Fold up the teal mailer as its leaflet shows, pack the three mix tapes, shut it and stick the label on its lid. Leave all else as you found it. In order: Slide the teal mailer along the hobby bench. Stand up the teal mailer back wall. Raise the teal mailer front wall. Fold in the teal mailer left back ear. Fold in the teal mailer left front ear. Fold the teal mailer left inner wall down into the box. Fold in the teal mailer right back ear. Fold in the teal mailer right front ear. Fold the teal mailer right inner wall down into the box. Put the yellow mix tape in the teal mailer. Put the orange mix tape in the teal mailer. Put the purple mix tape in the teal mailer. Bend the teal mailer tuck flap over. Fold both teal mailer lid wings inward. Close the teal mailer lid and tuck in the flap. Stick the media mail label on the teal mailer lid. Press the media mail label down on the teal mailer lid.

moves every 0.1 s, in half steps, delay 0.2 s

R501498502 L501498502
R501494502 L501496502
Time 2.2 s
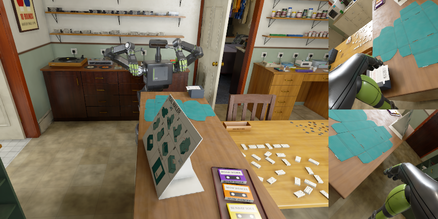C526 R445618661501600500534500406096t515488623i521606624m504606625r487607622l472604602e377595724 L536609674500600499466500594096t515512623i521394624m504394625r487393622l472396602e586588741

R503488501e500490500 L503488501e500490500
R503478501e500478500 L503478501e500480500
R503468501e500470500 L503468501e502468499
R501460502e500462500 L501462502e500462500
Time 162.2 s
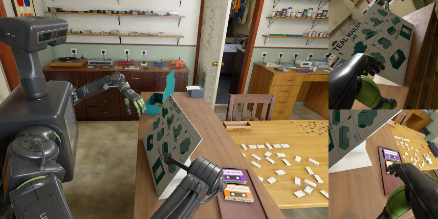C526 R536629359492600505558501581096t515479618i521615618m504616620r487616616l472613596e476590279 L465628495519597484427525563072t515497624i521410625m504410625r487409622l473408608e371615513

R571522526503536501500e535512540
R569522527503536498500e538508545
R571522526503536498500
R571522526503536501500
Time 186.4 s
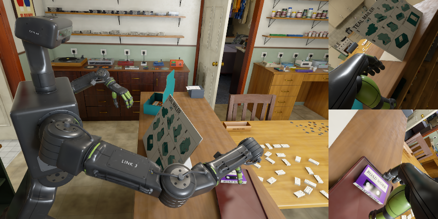C526 R581650412520598500502500600083t515498624i521595627m504596625r488597622l472596606e512602347 L444628518522597488416525548072t515497624i521410625m504410625r487409622l473408608e348615517

R499498498i500503498m500501500
Rm500501500
R499502498t500499500i500503498
R499518498i500504498
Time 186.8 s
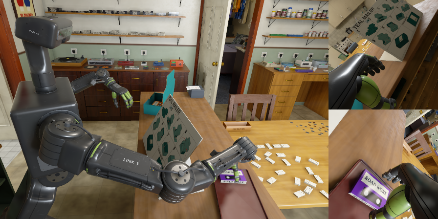C526 R581651414520598499504500600083t515498624i521595627m504597625r488597622l472597606e512602349 L444627517522597488416525548072t515497624i521410625m504410625r487409622l473408608e348615517

R500534496
R501536495t500504500i500507498m500499500
R500526496t500509501i500505499m500498500r500498500l500499501
R497514499t500510500i501498498m500489500r500489500l500491503
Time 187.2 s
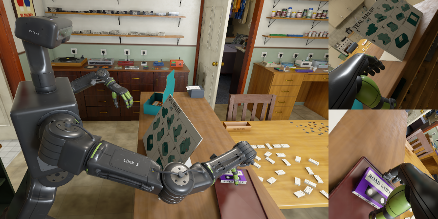C526 R582657414520598499504500600083t515498624i520596627m504596625r488597622l472597606e511605350 L444628517522597488416525548072t515497624i521410625m504410625r487409622l473408608e348615517

R498504504t500510500i501494499m500488500r500488500l500490503
R498504504t500508499i501492499m500488500r500488500l500490502
Rt500497500i501488500m500501500r500499500l500493500
Ri501487500r500502500l500496500
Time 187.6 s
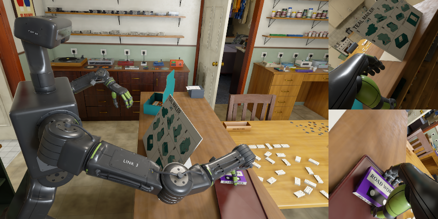C526 R582659415521598500504499600069t515507625i520594625m504587626r487586622l472587609e511606351 L444628517522597488416525548072t515497624i521410625m504410625r487409622l473408608e348615517

R499502494t499501500i501499500m500499499r500500499l500502500
R499484494t500508500i500499501m500496500r500499500
R502464487497502499500t500514500i500497501m500495500
R510444466499510498500t500516500i500494501m500495500r500498500
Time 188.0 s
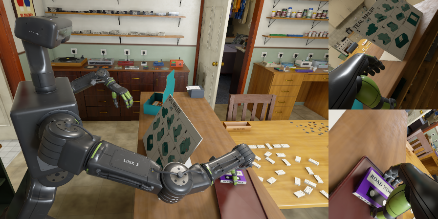C526 R582658415520598500504499600068t515506625i521590625m504587625r487586621l472586609e511605351 L444628518522597488416525548072t515497624i521410625m504410625r487409622l473408608e348615517

R516440437500522500500t500513499m500493499r500497500
R511442419498526501500i500494500m500492499l500499500e495470433
R497446416497524502500e489470425
R482448418495522503500t499513499i500495500e482470422
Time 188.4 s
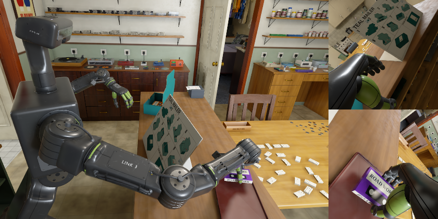C526 R584646403520598496517500599065t516508625i521589626m504588626r487586621l472586609e511600340 L444628517522597488416525548072t515497624i521410625m504410625r487409622l473408608e348615517

R473450418495522503500e479474424
R468450419495522503500
R468450419493522504500
R468450419492522502500
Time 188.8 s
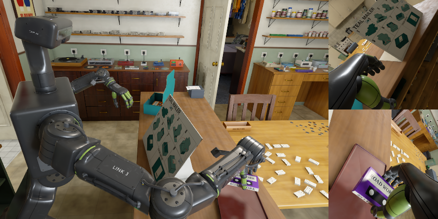C526 R580637388518598490531504595065t516508625i521588626m504587626r487585622l472585609e507596327 L444627517522597488416525548072t515497624i521410625m504410625r487409622l473408608e348615517

R468450419492522502500
R468450419495522503500
R468450419495522503500
R468450419493522504500
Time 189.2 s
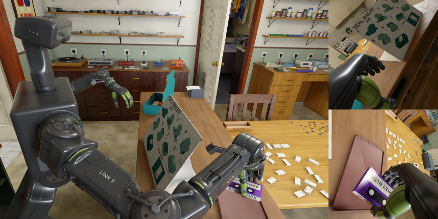C526 R572626368513597482548510587065t516508625i521588626m504587626r487585622l472585609e498589310 L444627517522597488416525548072t515497624i521410625m504410625r487409622l473408608e349615517

R468450419493522504500
R468450419493522504500
R471454424493520504500
R482470453497512502500
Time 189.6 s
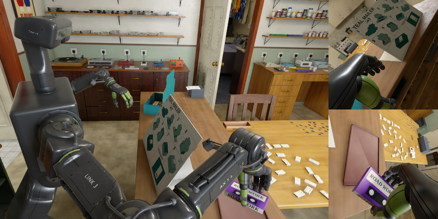C526 R566617352508597476560515579065t516508625i521588626m504587626r487585622l472585609e492585302 L444627517522597488416525548072t515497624i521410625m504410625r487409622l473408608e349615517

R493488483
Rt498514499m501493499
hold
hold
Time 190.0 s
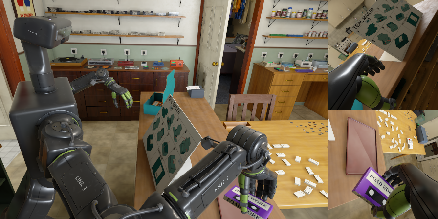C526 R563612344504596474565517574065t515508625i521588626m504587626r487585622l472585609e487582298 L444627517522597488416525548072t515497624i521410625m504410625r487409622l473408608e349615517

hold
B500501499
B500504498
B500509496
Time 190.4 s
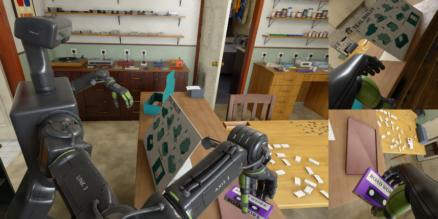C526 R563612344504596474565517574065t515508624i521588626m504587626r487585622l472585609e487582298 L444627517522597488416525548072t515497624i521410625m504410625r487409622l473408608e349615517

B499514494
R494494506 B499519491
B499523489
B499527487
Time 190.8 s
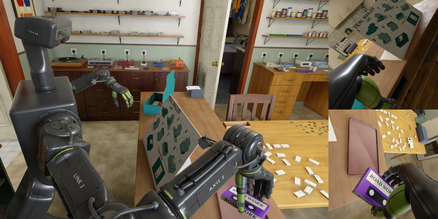C526 R559612345504596474567517573065t515508624i521588626m504587626r487585622l472585609e482582301 L444627521522597487417525549072t515497624i521410625m504410625r487409622l473408608e348615523

B499531485
B499536483
B499540481
B499543479
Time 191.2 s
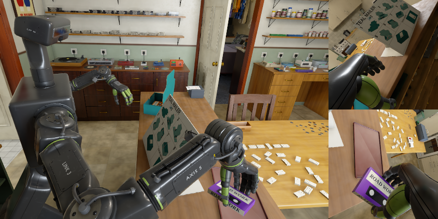C526 R550612350503596474570517570065t515508624i521588626m504587626r487585622l472585609e471582309 L442627530521597487419525553072t515497624i521410625m504410625r487409622l473408608e347615537

B499547477
B498550475
B498553474
B499556473
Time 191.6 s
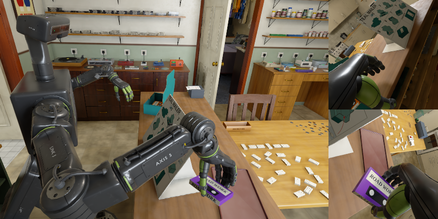C526 R536612358501596473574517565065t515508624i521588626m504587626r487585622l472585609e455582322 L441627545520597485423525558072t515497624i521410625m504410625r487409622l473408608e346615558

B499560471
B499562470
Rt500514499m500493499r501497500 B499564469
B499565469
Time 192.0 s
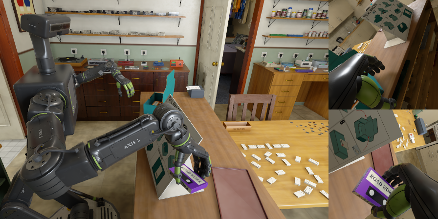C526 R519612368499596473580517558065t515508624i521588626m504587626r487585622l472585609e435582340 L441627563519597483428525565072t515497624i521410625m504410625r487409622l473408608e348615584

B499567468
B498568467
B498569466
B499570466
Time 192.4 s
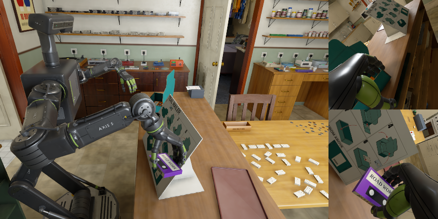C526 R502612383496596474585517550064t515508624i521588626m504587626r488585622l472585609e415582363 L443627584517597482435525572072t515497624i521410625m504410625r487409622l473408608e352615614

B499571466
B499570466
B499570466
B499569466
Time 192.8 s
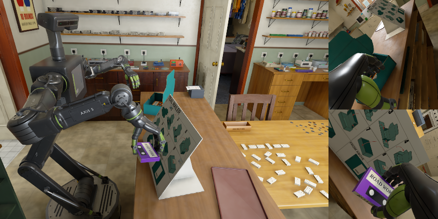C526 R484612400493596474590517541064t515508624i521588626m504587626r488585622l472585609e397582388 L447627606515597480443525578072t515497624i521410625m504410625r487409622l473408608e360615645

B499569467
B499567467
B499566468
B498564469
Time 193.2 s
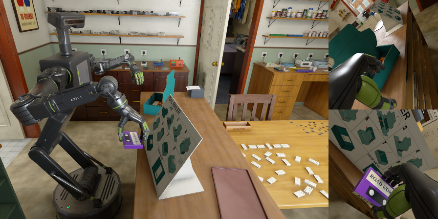C526 R470612418491596475593517532064t515508624i521588626m504587626r488585622l472585609e381582415 L453627627513597478451525583072t515497624i521410625m504410625r487409622l473408608e370615674

B498562470
B499559471
B499556473
B499554474
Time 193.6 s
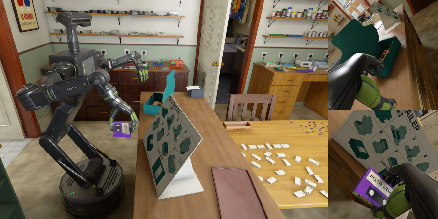C526 R459612433489596476596517524064t515508624i521588626m504587626r488585622l472585609e372582434 L459627643511597477458525587072t515497624i521410625m504410625r487409622l473408608e379615694

B499551475
B499547477
B498543479
B498540481
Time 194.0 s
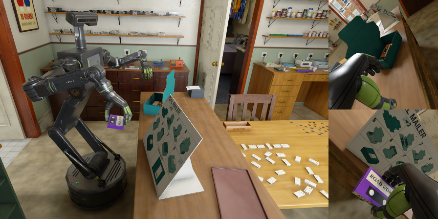C526 R450612450487596477597517516064t515508624i521588626m504587626r488585622l472585609e362582462 L468628660509597476465525590072t515497624i521410625m504410625r487409622l473408608e394615720

B499536483
B499532485
B499528486
B499523488
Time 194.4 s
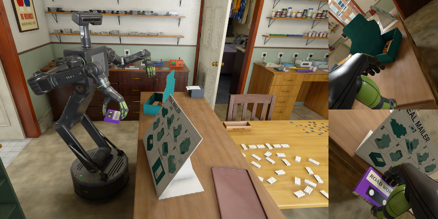C526 R444612462486596477598517510064t515508624i521588626m504587626r488585622l472585609e357582478 L473628670508597476470525592072t515497624i521410625m504410625r487409622l473408608e403615734

B499518491
B499514494
B500510496
hold
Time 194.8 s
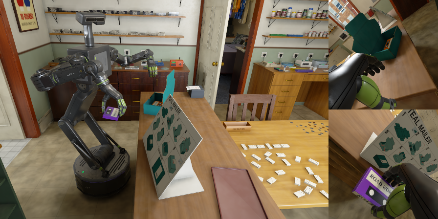C526 R442612468485596478598517508064t515508624i521588626m504587626r488585622l472585609e355582487 L477628675507597476473525593072t515497624i521410625m504410625r487409622l473408608e408615741

hold
hold
hold
hold
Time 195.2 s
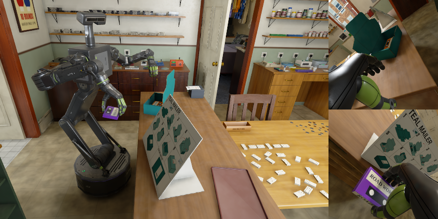C526 R441612468485596478598517507064t515508624i521588626m504587626r488585622l472585609e355582488 L477627675507597476473525593072t515497624i521410625m504410625r487409622l473408608e409615742

hold
hold
R499502503t501514499r499498500 L498504501
R498518501e500518500 L498518501e500518500
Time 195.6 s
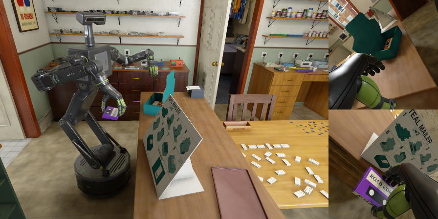C526 R441612468485596478598517507064t515508624i521588626m504587626r488585622l472585609e355582488 L477627675507597476473525593072t515497624i521410625m504410625r487409622l473408608e409615742

R497534499e500536500 L498534501e500536500
R496540500e500546500 L498542501e500546500
R497534502e500542500 L498536501e501540502
R499524503e502532499 L498526501e501530502
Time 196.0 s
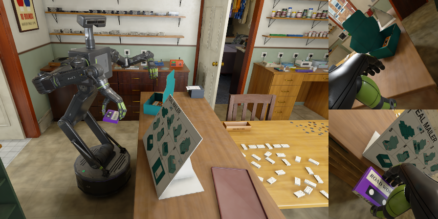C526 R441619468485596478598517507064t516508624i521588626m504587626r487585622l472585609e355588488 L477634675507597476473525593072t515497624i521410625m504410625r487409622l473408608e409621741

Rt498513499r501497500
hold
R498498501
R498500501
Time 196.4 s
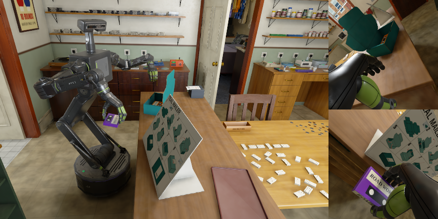C526 R441622468485596478598517507065t516508624i521588626m504587626r488585622l472585609e355592488 L477637675507597476473525593072t515497624i521410625m504410625r487409622l473408608e409625742

hold
R502498515
R507498556501502497500
R514500594499504494500
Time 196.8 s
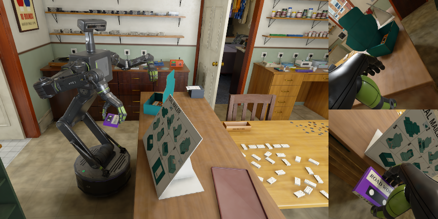C526 R441622469485596478598517507065t516508624i521588626m504587626r488585622l472585609e355592488 L477638675507597476473525593072t515497624i521410625m504410625r487409622l473408608e409625742

R517500608499506494500
R517502608501506495500
R517502608501504495500
R517502608500504493500
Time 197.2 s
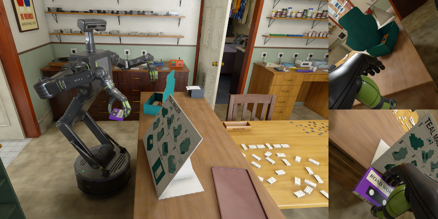C526 R445623487487597478599514504065t516508624i521588626m504587626r488585622l472585609e355593488 L477638675507597476473525593072t515497624i521410625m504410625r487409622l473408608e409625742

R517502608500506493500 L498498501
R517502608501506495500
R517500608501504495500e569510506
R517500608501504495500
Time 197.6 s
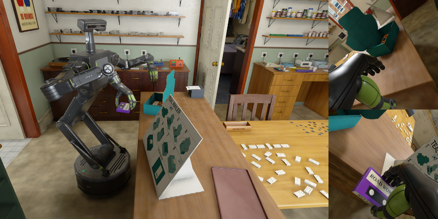C526 R449624511491597478600509500065t516508624i521588626m504587626r488585622l472585609e363595488 L477638675507597476473525593072t515497624i521410625m504410625r487409622l473408608e409625742

R516500606501504495500
R516502606501506495500
R516502606501506495500
R517502608500504493500
